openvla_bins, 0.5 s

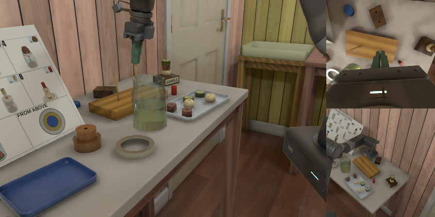R -88 -157 947, -15 89 43, 38 -35 86, 4. Camera 340, -2 -93 -37

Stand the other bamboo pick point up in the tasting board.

131 131 128 127 128 127 0
